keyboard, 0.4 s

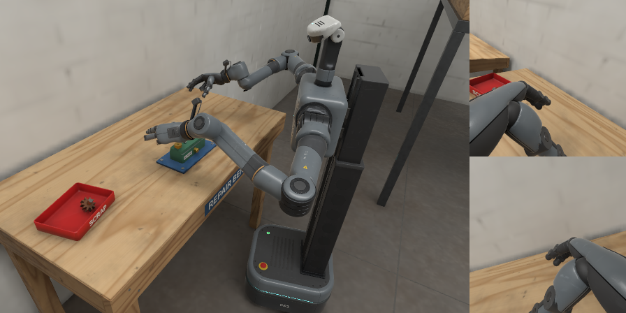R -139 564 1363, -59 58 -56, -69 0 73, 91, tips 17 -7 123, 28 100 125, 6 100 125, -13 40 67. L -221 564 957, -32 58 75, 92 -1 40, 88, tips 17 7 124, 28 -96 127, 6 -100 125, -13 -40 67. Camera 1634, 4 56 83, 100 -7 0

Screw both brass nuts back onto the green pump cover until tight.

esc
